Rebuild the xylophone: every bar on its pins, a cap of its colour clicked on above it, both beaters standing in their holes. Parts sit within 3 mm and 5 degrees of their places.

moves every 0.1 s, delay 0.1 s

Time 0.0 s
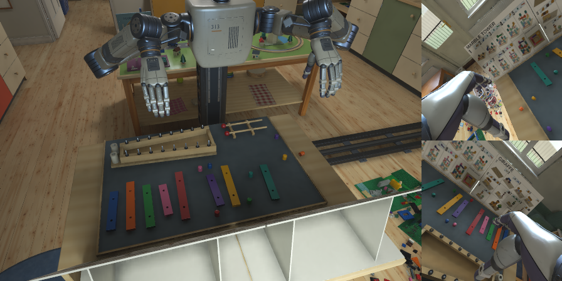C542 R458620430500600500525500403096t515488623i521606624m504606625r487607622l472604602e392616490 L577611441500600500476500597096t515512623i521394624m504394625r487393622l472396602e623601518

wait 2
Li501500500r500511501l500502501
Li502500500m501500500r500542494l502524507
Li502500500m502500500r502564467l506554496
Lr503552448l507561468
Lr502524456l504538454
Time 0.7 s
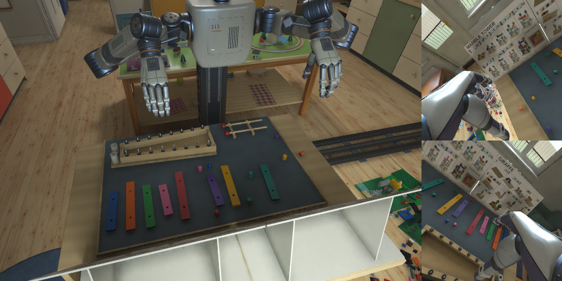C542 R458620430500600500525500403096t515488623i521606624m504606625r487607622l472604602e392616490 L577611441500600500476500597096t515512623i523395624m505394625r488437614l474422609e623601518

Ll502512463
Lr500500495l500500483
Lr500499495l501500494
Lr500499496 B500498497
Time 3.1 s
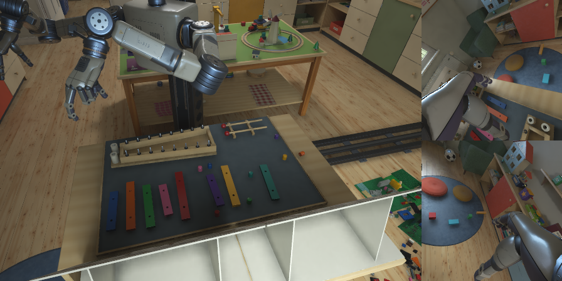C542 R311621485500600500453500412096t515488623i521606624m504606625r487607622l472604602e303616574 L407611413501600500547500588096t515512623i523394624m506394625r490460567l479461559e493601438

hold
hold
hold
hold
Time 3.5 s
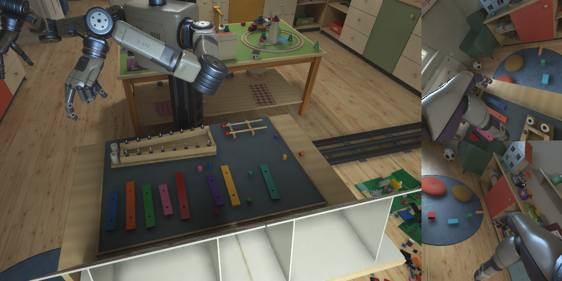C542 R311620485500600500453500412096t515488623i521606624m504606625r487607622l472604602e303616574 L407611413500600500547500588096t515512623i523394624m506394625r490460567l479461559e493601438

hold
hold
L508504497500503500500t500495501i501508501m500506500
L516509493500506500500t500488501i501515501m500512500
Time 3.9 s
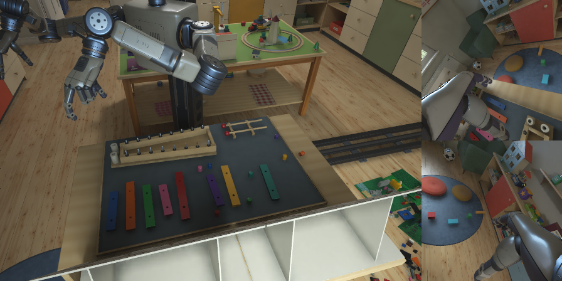C542 R311620485500600500453500412096t515488623i521606624m504606625r487607622l472604602e303616574 L407611413500600500547500588096t515512623i523394624m506394625r490460567l479461559e493601438

L525514489500509500500t500488501i500514501m500512500
L530517487500511500500t500487500i500511500m500512500
L534520486500513500500t500488500i500511500m500512500
L537523485500514500500t500487500i500511500m500512500
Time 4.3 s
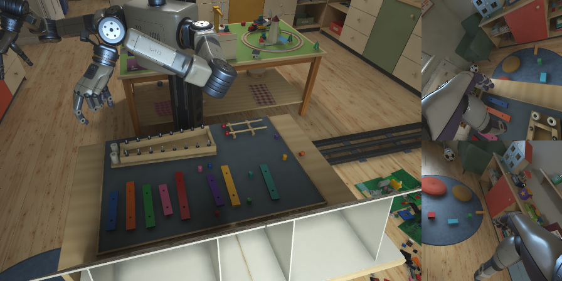C542 R311620485500600500453500412096t515488623i521606624m504606625r487607622l472604602e303616574 L415616409500600500556500583075t515499624i524411626m506407625r490460567l479461559e502606439

L537523485500515500500t500487500i500511500m500512500
L538525484500515500500t500489500i500511500m500512500
L538525484500514501500t500490500i500505500m500510500
L538526484500514500500t500498500i500505500m500505500
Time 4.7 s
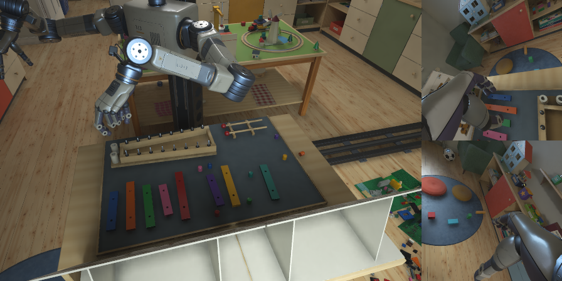C542 R311620485500600500453500412096t515488623i521606624m504606625r487607622l472604602e303616574 L429624404500600500571500570045t515483624i524425626m506423625r490460567l479461559e517612444

L537527485500514500500t500498500m500503500
L536528485500514500500t500499499i500503499e527506516
L535529485500513500500t501489498i499506498m500506498r500500497l500499498e524504515
L535529485500513500500t500497500i500502500m500502500r500500499l500499500
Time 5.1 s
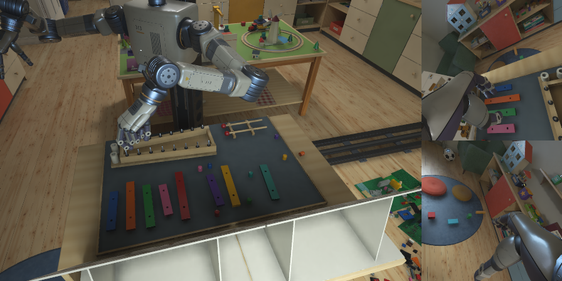C542 R311620485500600500453500412096t515488623i521606624m504606625r487607622l472604602e303616574 L443635398500600500583500556035t515479624i524429625m506429625r490460567l479461559e529615450

L534530486500513500500t500491499i500504500m500504499r500500498l500500499
L534531486500513500500t499504501i500496501m500497501r500500501l500500501
L532533486500513500500
L530535487500512500500
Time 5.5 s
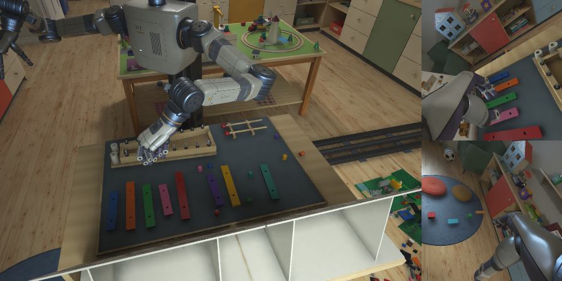C542 R311620485500600500453500412096t515488623i521606624m504606625r487607622l472604602e303616574 L456646392500600500591500541024t515472623i524433625m506432625r490460565l479461558e536617455

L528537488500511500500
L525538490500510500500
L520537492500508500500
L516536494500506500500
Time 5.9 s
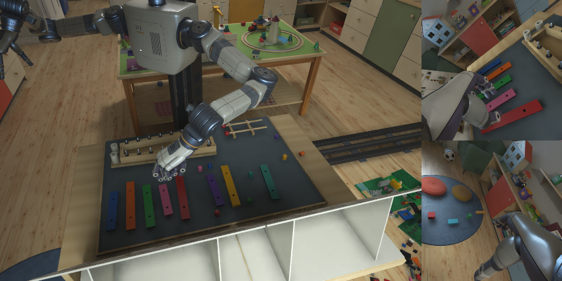C542 R311620485500600500453500412096t515488623i521606624m504606625r487607622l472604602e303616574 L467660387500600500596500527033t515477624i523429625m506429625r490460566l478461559e537621457

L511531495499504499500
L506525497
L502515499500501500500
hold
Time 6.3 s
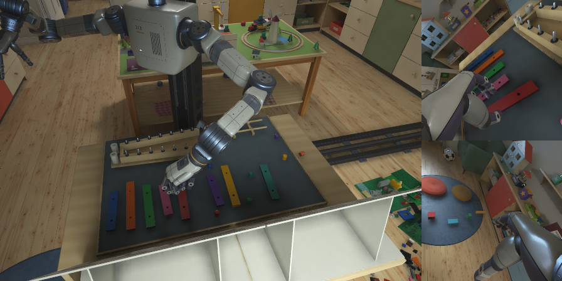C542 R311620485500600500453500412096t515488623i521606624m504606625r487607622l472604602e303616574 L471672385500600500598500521033t515477624i523429625m506429625r490460566l478461559e537625457

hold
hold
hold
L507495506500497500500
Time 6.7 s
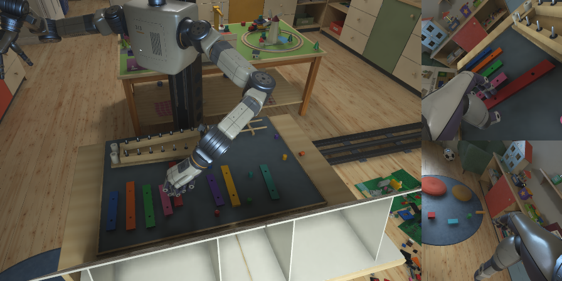C542 R311620485500600500453500412096t515488623i521606624m504606625r487607622l472604602e303616574 L472673385500600500598500521033t515477624i523429625m506429625r490460566l478461559e537625457

L515489513500493500500
L527481523500487500500
L534477529500484500500
L538474533500481500500
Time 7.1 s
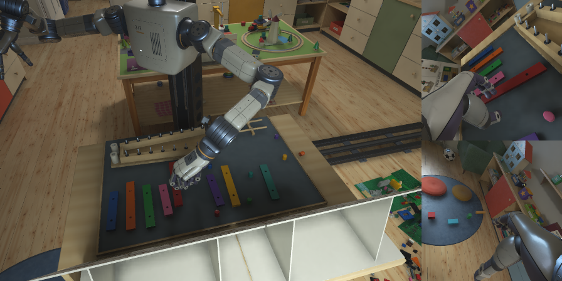C542 R311620485500600500453500412096t515488623i521606624m504606625r487607622l472604602e303616574 L478669391500600500595500532033t515477624i523429625m506429625r490460566l478461559e544621462

L539474535500481500500
L539474536500480500500
L540475535500481500500e528446552
L540476535500480500500
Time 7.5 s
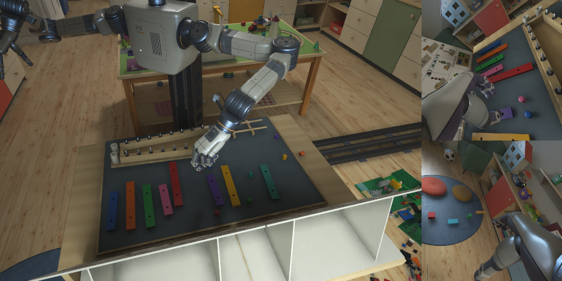C542 R311620485500600500453500412096t515488623i521606624m504606625r487607622l472604602e303616574 L493659404500600500584500555033t515477624i523429625m506429625r490460566l478461559e560603479

L541476535500480500500
L541478536501480500500
L540480535501481500500
L539484533501481500500
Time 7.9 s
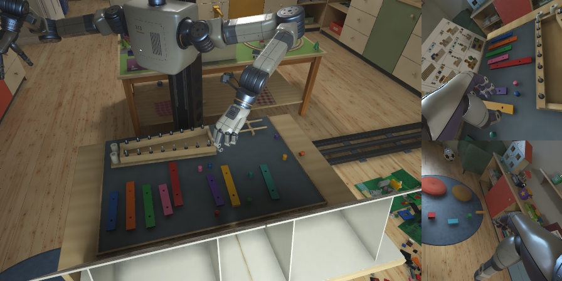C542 R311620485500600500453500412096t515488623i521606624m504606625r487607622l472604602e303616574 L509650418500600500567500575033t515477624i523429625m506429625r490460566l478461559e566584500

L536489531500482500500
L527498524500487500500
L517505515500492500500
L509507507501496500500
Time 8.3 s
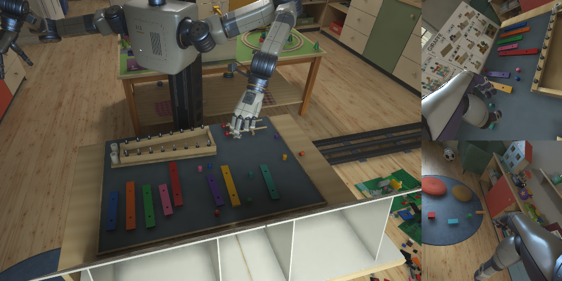C542 R311620485500600500453500412096t515488623i521606624m504606625r487607622l472604602e303616574 L521647428500600499550501587033t515477624i523429625m506429625r490460566l478461559e565572519

hold
hold
hold
L491502496500504499500
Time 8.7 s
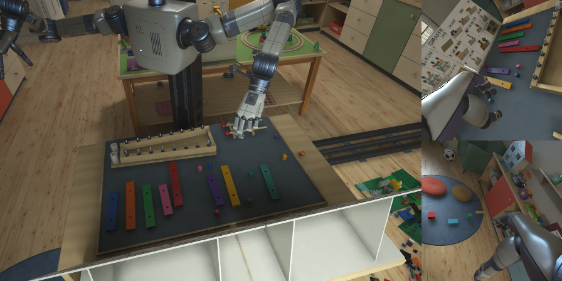C542 R311620485500600500453500412096t515488623i521606624m504606625r487607622l472604602e303616574 L522648429500600500547500588033t515477624i523429625m506429625r490460566l478461559e565571521

L482505491500508500500
L469509485500513500500
L461511480500516500500
L454512478500519500500
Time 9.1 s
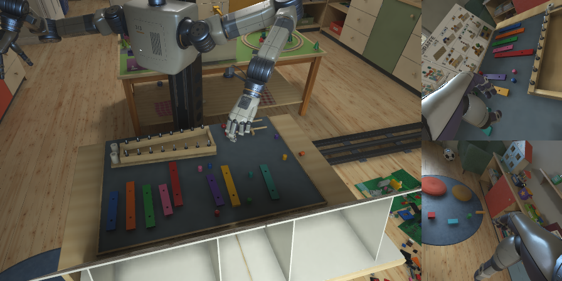C542 R311620485500600500453500412096t515488623i521606624m504606625r487607622l472604602e303616574 L515650426500600500557500582033t515477624i523429625m506429625r490460566l478461559e566574515

L453513478500520500500
L453514478500520500500
L454515478500520500500
L454515478500520500500
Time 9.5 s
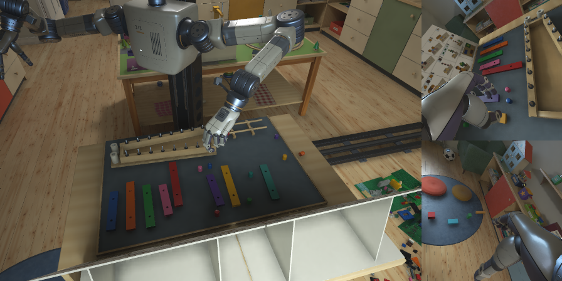C542 R311620485500600500453500412096t515488623i521606624m504606625r487607622l472604602e303616574 L497655417501600500576499565033t515477624i523429625m506429625r490460566l478461559e565586497

L453516478499520500500
L453518478499519500500
L453520478500519500500
L456523479500519500500
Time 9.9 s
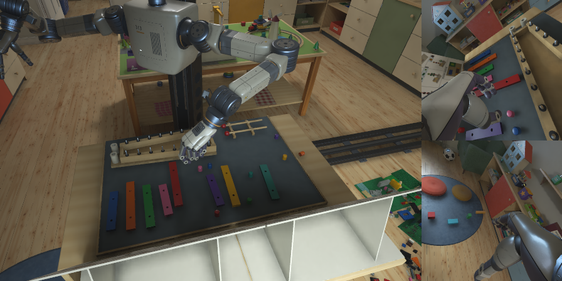C542 R311620485500600500453500412096t515488623i521606624m504606625r487607622l472604602e303616574 L479662409501600500590500543033t515477624i523429625m506429625r490460566l478461559e559604478

L459525481500517500500
L469524486499513500500
L480521491499508500500
L492513497
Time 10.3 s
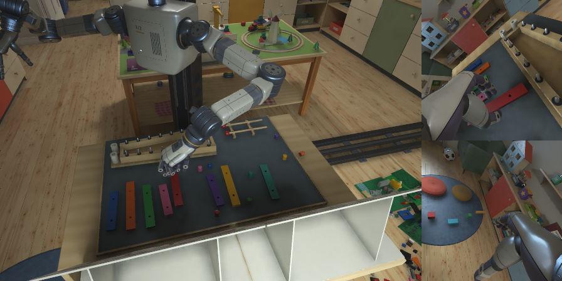C542 R311621485500600500453500412096t515488623i521606624m504606625r487607622l472604602e303616574 L465671403501600500597499523033t515477624i523429625m506429625r490460566l478461559e546620465

hold
L501501500500500500500
hold
hold
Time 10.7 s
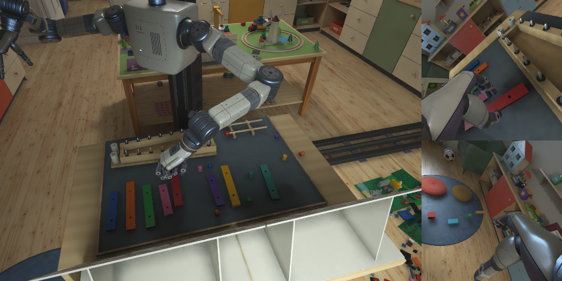C542 R311620485500600500453500412096t515488623i521606624m504606625r487607622l472604602e303616574 L464673402501600500598500521033t515477624i523429625m506429625r490460566l478461559e544623463

L500503500
L501507500501499501500
L501511500
L501512500t500495500i500505500m500505500
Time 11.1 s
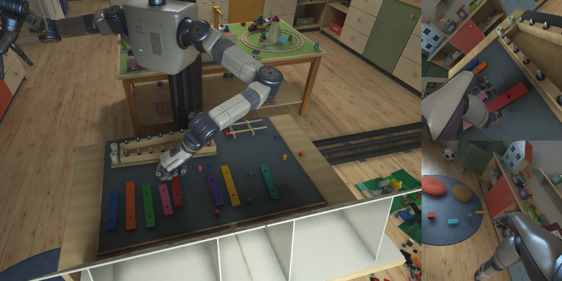C542 R311620485500600500453500412096t515488623i521606624m504606625r487607622l472604602e303616574 L464675402500600500598500522033t515477624i523429625m506429625r490460566l478461559e544623463

L500509500
L500505500t500495500i500505500m500505500
Lt500495500i500505500m500505500
Li500505500m500505500
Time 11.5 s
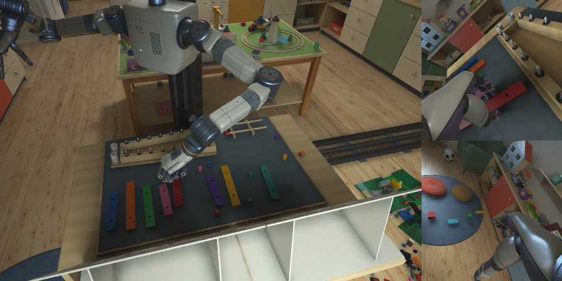C542 R311620485500600500453500412096t515488623i521606624m504606625r487607622l472604602e303616574 L464677402500600500598500522025t515474625i523434625m506434625r490460566l478461559e544624464

Lt501494499i500502499m500503499
L499501500t502480494i499508497m500508496r500500498l501500498
L500491500t503469488i498513495m500513494r500500497
L500477502t503468487i498513495m500513494l501500497
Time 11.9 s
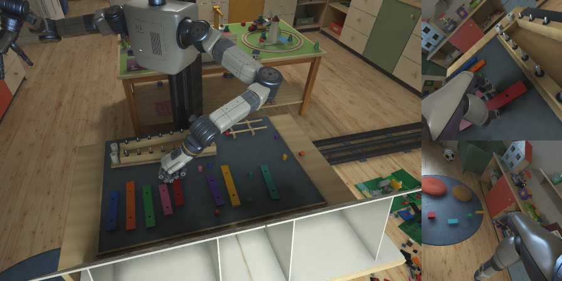C542 R311620485500600500453500412096t515488623i521606624m504606625r487607622l472604602e303616574 L464677402500600501598500522021t515472624i523436625m506436625r490460565l479461558e544624463

L504461508t503467486i498515494m499515493r500500497
L508452517i498516494r500500497l500500498
L513453527t503469487l500500498
L517458536i498516495r500500497l500500498
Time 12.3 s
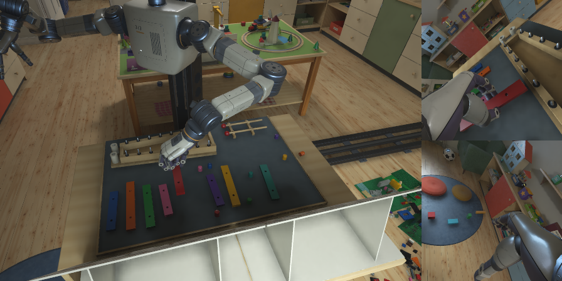C542 R311620485500600500453500412096t515488623i521606624m504606625r487607622l472604602e303616574 L466663406500600500598500522020t515471624i523436625m506436625r490460561l479460555e547619465

L521468543500499500500t503471488i498515495m500514493l500499498
L523474547
L524481550t502473489i499514495m500513494r500499498l500499498
L524487551t502474490r500499498l500499498e523452550
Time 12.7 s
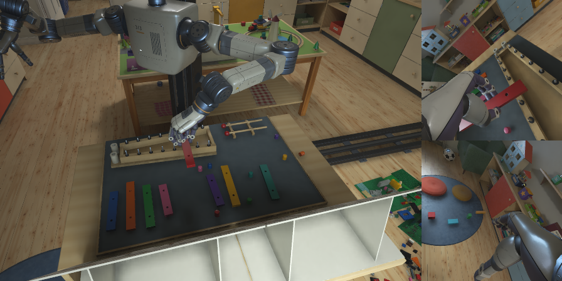C542 R311620485500600500453500412096t515488623i521606624m504606625r487607622l472604602e303616574 L474651422500600499597500523020t515471624i523436625m507436625r490460559l478459553e558605477

L525496552501499500500r500499498e518456553
L525503551i498513496l500499499
L523514548
L520523542r500499499
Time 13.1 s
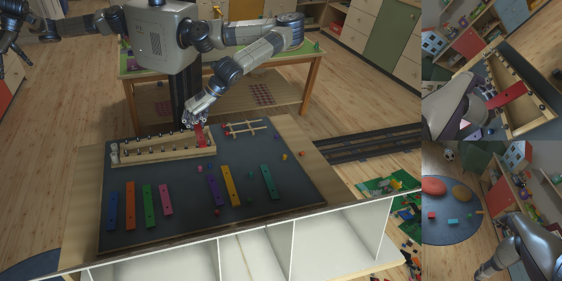C542 R311620485500600500453500412096t515488623i521606624m504606625r487607622l472604602e303616574 L484650442500600500597500524020t515471624i524436625m507436625r490459557l478458551e566588497

L514528528
L508526515
L503517505r499498499
L501508502
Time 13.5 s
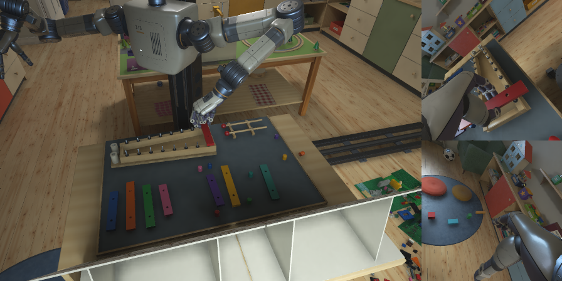C542 R311620485500600500453500412096t515488623i521606624m504606625r487607622l472604602e303616574 L488659452500600500597500524020t515471624i524436625m507436625r490458556l478458551e567581508

hold
hold
hold
L500500499500499500500
L500501499500498500500
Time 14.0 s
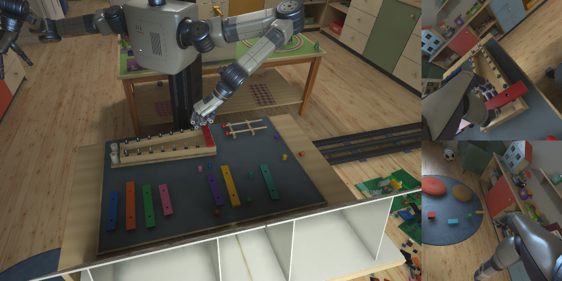C542 R311620485500600500453500412096t515488623i521606624m504606625r487607622l472604602e303616574 L488660452500600500597500524020t515471624i524436625m507436625r490457556l478458551e567581507

L500502499499497500500t503475491
L500504500
L500505500
L500506500
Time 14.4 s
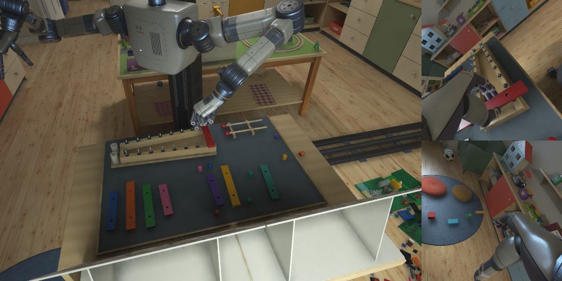C542 R311620485500600500453500412096t515488623i521606624m504606625r487607622l472604602e303616574 L488661452500600499596500527020t516471624i524436625m507436625r490457556l478458551e567581507

L500506499
L500506500
L500505500
L500505501t503474490
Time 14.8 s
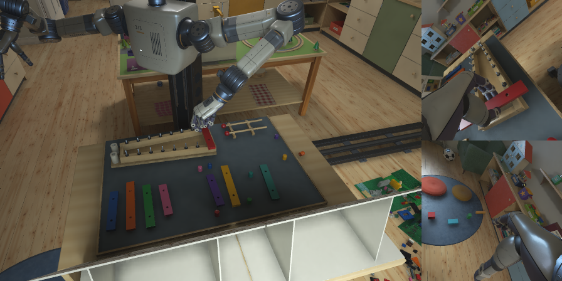C542 R311620485500600500453500412096t515488623i521606624m504606625r487607622l472604602e303616574 L489663452500600499596500527020t516471624i524436625m507436625r490457556l478458551e567581506

L500506500
L500506500
L500506499
L500506500
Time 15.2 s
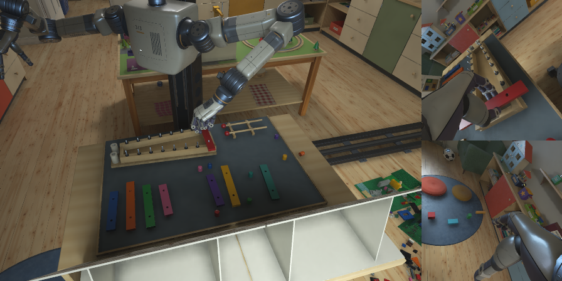C542 R311620485500600500453500412096t515488623i521606624m504606625r487607622l472604602e303616574 L489665452500600500596500527020t516471624i524436625m507436625r490457556l478458551e567582505

Lt503473489
L500502500
L500501500
hold
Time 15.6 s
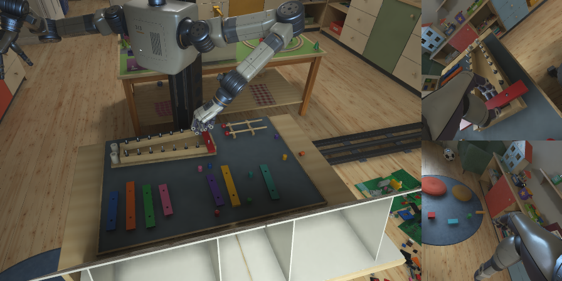C542 R311620485500600500453500412096t515488623i521606624m504606625r487607622l472604602e303616574 L488667452500600499596501527020t516471624i524436625m507436625r490457556l478458551e567582505

hold
Lt501485496i499507498m499507497
Lt500500501i500501500m500501500
Lt500502500i500498500m500498500
Lt500503500i500496500m500497500
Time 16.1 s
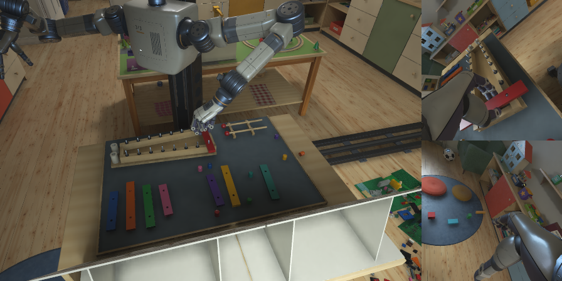C542 R311620485500600500453500412096t515488623i521606624m504606625r487607622l472604602e303616574 L488667452500600499596501527023t516473625i524435625m507435625r490457556l478458551e567582505

Li500497500m500497500
L500500500
Lr500501502l500501501
Lr500502506l501502505
L500495499t500502500i499497500m499497500r500502504l500501503
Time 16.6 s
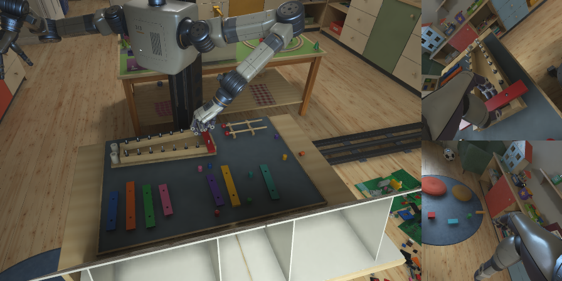C542 R311620485500600500453500412096t515488623i521606624m504606625r487607622l472604602e303616574 L488667452500600499596500527028t515475624i524432625m507432625r490457556l478458551e567582504

L499486498r500502506l501502505
L493480491r500501505l501501504
L483480479i500499500r500501505
L474486465501501500500r500500502
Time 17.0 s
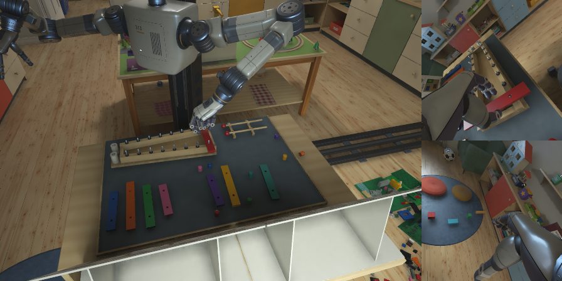C542 R311620485500600500453500412096t515488623i521606624m504606625r487607622l472604602e303616574 L488663451500600499596500527032t515477624i523429625m506429625r490460563l478461557e567582505

L467492454501501500500r500500501l500500501
L464497450l500500501
L463499449r500500501
L463501449500501500500
